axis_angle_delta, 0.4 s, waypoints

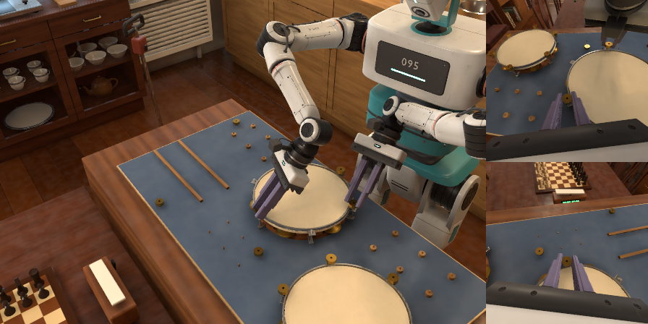R 604 -109 80, 49 -28 -83, -50 -87 0, 24. L 411 48 81, 67 5 -74, 7 -100 0, 22. Base. Camera 1224 536 953, -52 -58 -62, -72 69 -5

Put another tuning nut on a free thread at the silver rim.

right position: 0.0 0.1 -0.4; rotation: -0.86 0.52 0.01 0.5; gripper: 3.6
left position: 0.1 -0.1 -0.3; rotation: 0.02 -0.99 0.16 0.1; gripper: 3.6
base: 0.0 0.0 0.0
